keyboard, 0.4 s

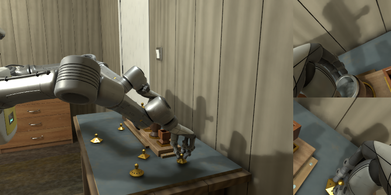R 135 424 874, 0 100 0, 94 0 34, 5, tips 16 35 134, 26 56 136, 7 58 135, -11 45 63. L 41 334 1090, -1 100 1, -82 0 -58, 47, tips 13 -15 134, 26 -79 136, 7 -78 136, -11 -46 60. Base. Camera 1295, 0 21 98, 100 1 0

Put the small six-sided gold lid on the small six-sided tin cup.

R> x5 L> r6 z4 thumb 0 4 0 index 0 -3 0 middle 0 -3 0
